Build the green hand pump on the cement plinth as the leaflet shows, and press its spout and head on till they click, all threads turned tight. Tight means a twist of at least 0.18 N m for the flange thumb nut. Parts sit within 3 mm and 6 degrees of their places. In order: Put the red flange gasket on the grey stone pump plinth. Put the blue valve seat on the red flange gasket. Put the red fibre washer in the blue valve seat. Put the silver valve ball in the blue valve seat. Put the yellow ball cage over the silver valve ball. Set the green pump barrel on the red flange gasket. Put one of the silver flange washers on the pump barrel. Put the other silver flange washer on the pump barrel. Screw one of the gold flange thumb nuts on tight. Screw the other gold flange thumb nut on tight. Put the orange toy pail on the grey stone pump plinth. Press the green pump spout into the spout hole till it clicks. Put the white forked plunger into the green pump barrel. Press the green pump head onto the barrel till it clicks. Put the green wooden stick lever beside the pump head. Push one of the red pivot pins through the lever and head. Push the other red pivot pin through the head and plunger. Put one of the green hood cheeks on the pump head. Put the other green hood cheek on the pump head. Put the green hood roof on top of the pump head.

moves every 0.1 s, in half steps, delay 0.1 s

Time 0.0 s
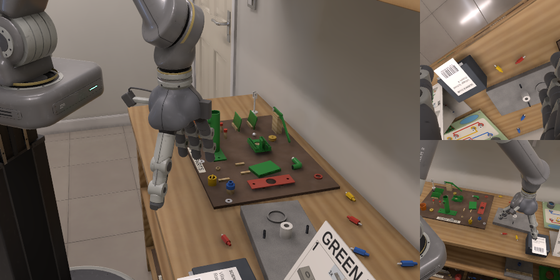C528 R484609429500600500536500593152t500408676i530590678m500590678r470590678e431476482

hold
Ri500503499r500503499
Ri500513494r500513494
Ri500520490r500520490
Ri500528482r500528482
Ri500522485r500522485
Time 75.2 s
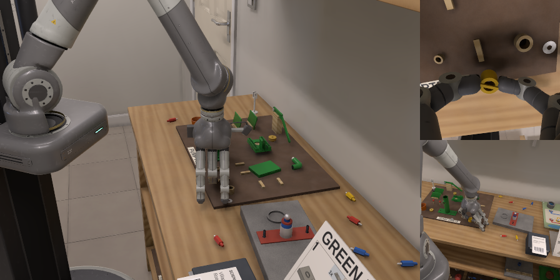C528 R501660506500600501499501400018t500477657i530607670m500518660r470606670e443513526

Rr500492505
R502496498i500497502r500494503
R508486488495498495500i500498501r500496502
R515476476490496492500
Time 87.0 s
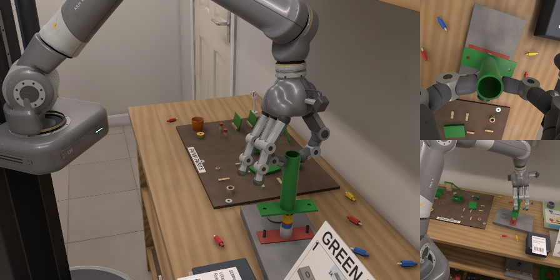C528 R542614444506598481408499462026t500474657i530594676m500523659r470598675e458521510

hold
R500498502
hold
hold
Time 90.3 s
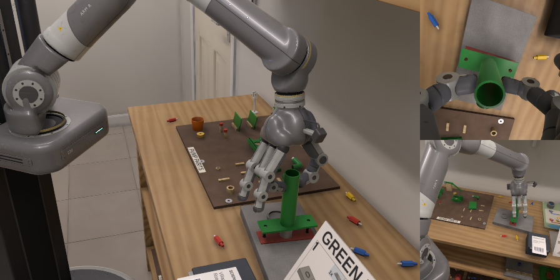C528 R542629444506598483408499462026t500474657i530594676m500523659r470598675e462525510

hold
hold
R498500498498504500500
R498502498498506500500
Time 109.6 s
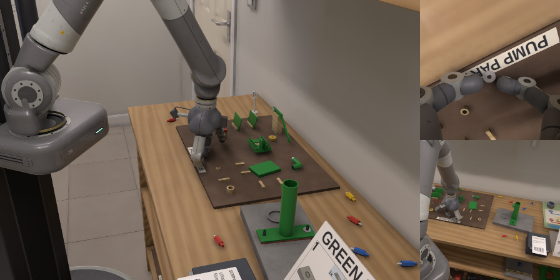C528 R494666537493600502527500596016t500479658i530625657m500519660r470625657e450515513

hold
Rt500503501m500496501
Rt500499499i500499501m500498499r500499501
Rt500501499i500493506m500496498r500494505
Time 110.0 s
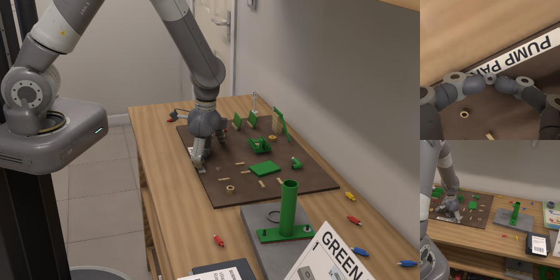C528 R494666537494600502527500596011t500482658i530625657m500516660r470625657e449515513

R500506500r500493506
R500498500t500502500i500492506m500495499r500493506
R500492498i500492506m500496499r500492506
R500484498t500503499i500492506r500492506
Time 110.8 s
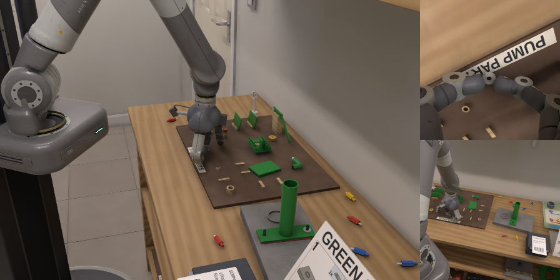C528 R494663537494600502527500596010t500481658i530606670m500515660r470609669e447513512

Ri500494503r500492505
R500496500500502500500
R493478497500512500500
R488458492500524498500
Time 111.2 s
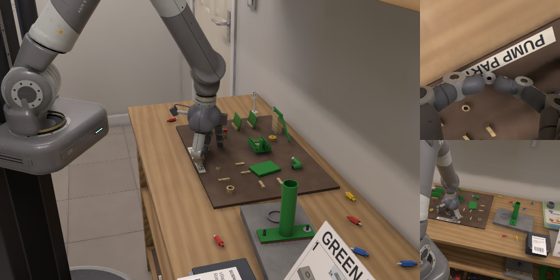C528 R494661537494600502531500595010t500481658i530601673m500515660r470602673e445512512

R482438483497540497500
R481424471497556497500
R485420450499564496500
R488422427499566494500
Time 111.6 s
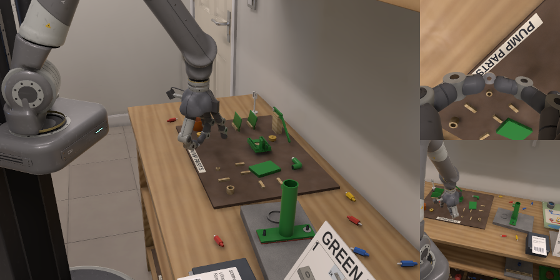C528 R490646530498600503564499576010t500481658i530601673m500515660r470601674e429503510

R496434405499566496500
R502452389501564496500
R510470379501564496500
R514482376501566496500
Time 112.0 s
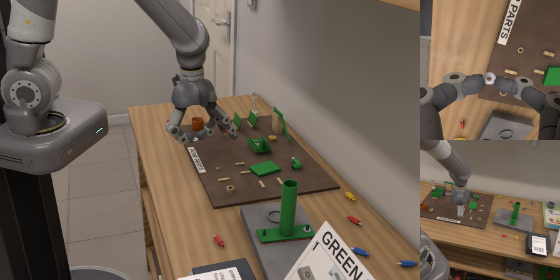C528 R491634507504600503593495536010t500481658i530601673m500515660r470601674e415498504

R518492377503566495500
R522500376503564495500
R524508376503564495500
R529512379505566495500
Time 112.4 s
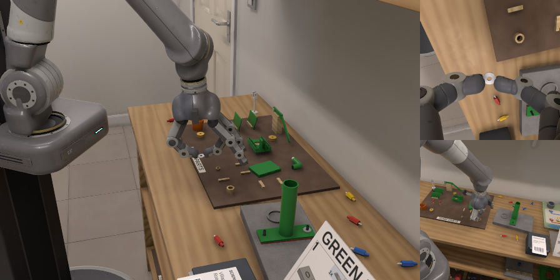C528 R496634480509599503599491486010t500481658i530601673m500515660r470601674e419499499

R536516382507566492500e555518478
R542522384507564492500
R553532394507558494500
R563540404505552495500
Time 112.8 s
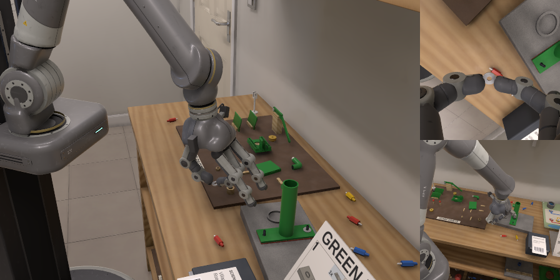C528 R506639455515599504580490440010t500481658i530601673m500515660r470601674e433505492

R572546425503534495500
R575548449501516496500
R569546471
R561542487
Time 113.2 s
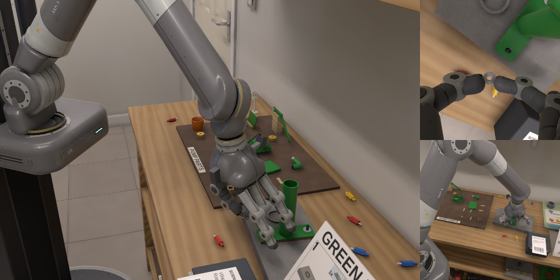C528 R521649442517599503568491427010t500481658i530601673m500515660r470601674e450516485

R549534502
R536526506
R520514506
hold
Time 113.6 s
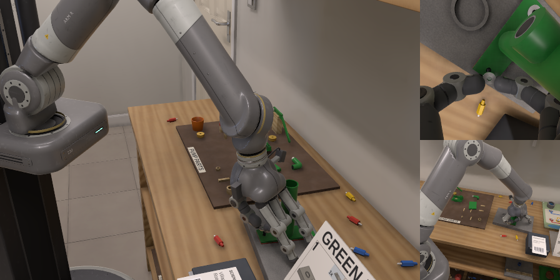C528 R529655442517598503568490428010t500481658i530601673m500515660r470601674e456522484

hold
hold
R500502502498502500500
R501506504496504501500
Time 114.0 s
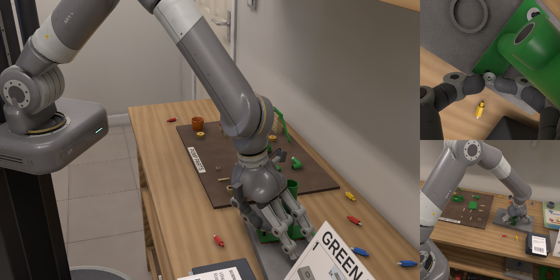C528 R529655442518598502568489427010t500481658i530601673m500515660r470601674e456522485

R501512504496502501500
R500518502
hold
R500504500
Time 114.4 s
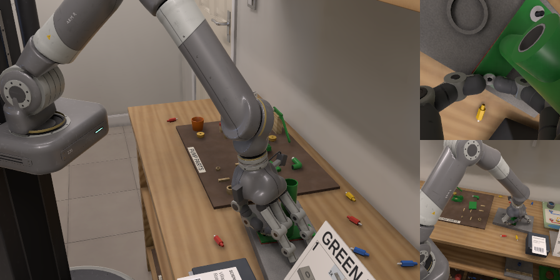C528 R529657443517598500567488427008t500483657i530601673m500515660r470601674e458523485

hold
hold
Rt500501500m500498499
Rt500501500m500500501
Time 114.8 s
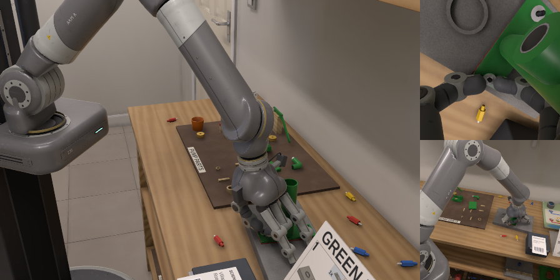C528 R529657443517598500567488427008t500483657i530601673m500515660r470601674e458523485

Rt500498500m500502500
Rt500497500m500503500
hold
Rm500502500
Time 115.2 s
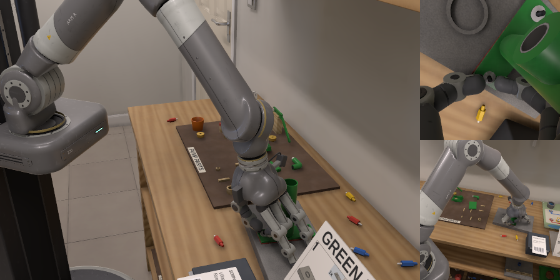C528 R529657443517598500567488427013t500481657i530601673m500517660r470601674e458523485

hold
hold
R498490500
R496472501
R492454502
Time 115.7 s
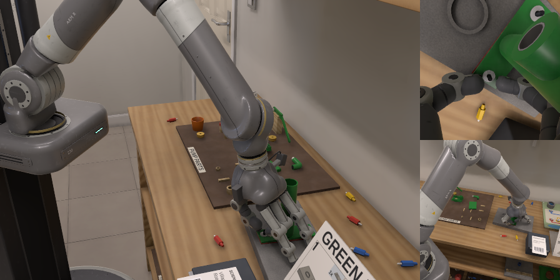C528 R529655443517598500567488427014t500480657i530601673m500518660r470601674e456521486

R490444502
R492444500
R492448500500500502500i500506497m500501500r500505497
R492458502t500499500i500513492r500514491
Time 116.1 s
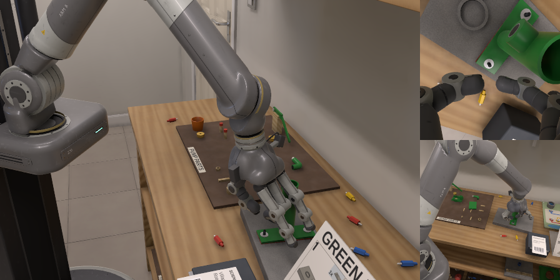C528 R527643443517598500567488427014t500480657i530601673m500518660r470602673e450516489

R496472501t500499501i500518488r500516489
R498488500i500516489r500516489
R500496500t500499501i500512491r500512491
hold
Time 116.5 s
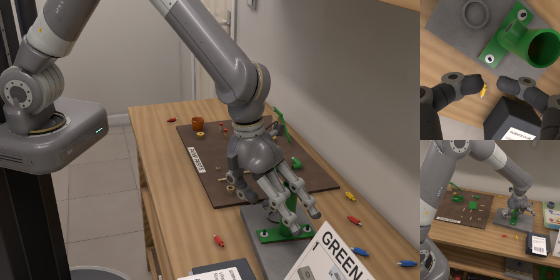C528 R526639443517599500567489427016t500479658i530620660m500519660r470621660e448514489

Ri500504497r500503497
Rr500502498
Rt500497503i500501499m500503503
Rt500482514m500518513r500504496
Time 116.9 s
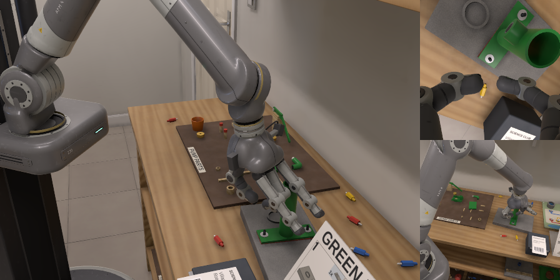C528 R526639443517599500567489427017t500479658i530625657m500519660r470622660e448514489

Rt500457522m500544521
Rt500439517i500504496m500559516
Rt500444506i500505496m500553505
Rt500465498m500533497
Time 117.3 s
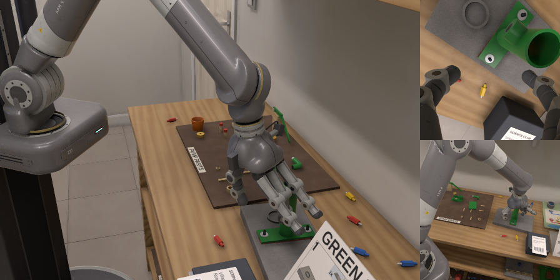C528 R526639443517599500567489427127t500425681i530622660m500576681r470622659e448514489

Rt500482495
Ri500501499
hold
R496492501t500506499m500492500r500503498
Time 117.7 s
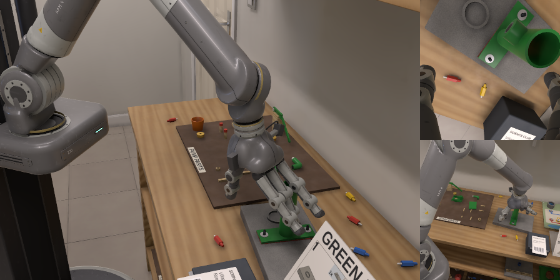C528 R526639443517599500567489427152t500409676i530625657m500590678r470622659e448514489

R491482504t500510499m500488500
R484470510500500498500t500511500m500489500
R478464519502500498500t500510499m500489499
R474462532501500496500t500508500m500489500
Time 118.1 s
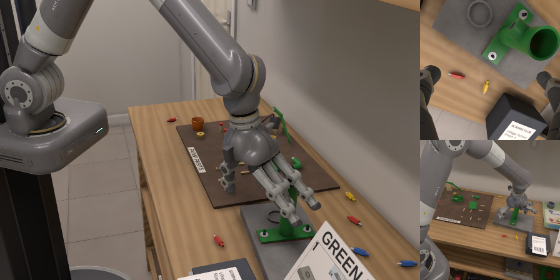C528 R523633445518598501567488427133t500420676i530625657m500576678r470624657e442510491

R471464547501500496500t500507500m500489500
R471470564501500496500t500506500m500488500
R471480576503500493500t500506500m500488500
R476490585501498494500t500507499m500488500
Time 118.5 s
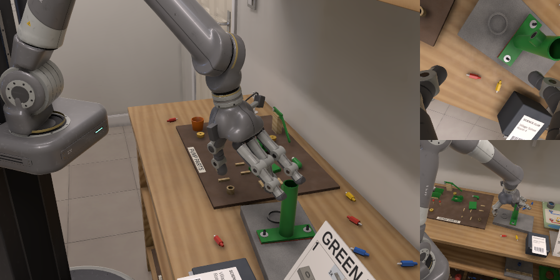C528 R517627458523597501566485427111t500428677i530625657m500562678r470625657e430503496

R480498588499494496500t500508499m500488500
R483504590498492498500t500509499m500488500
R485510589496490499500t500509500m500488500
R485512589494488499500t500509500m500488500
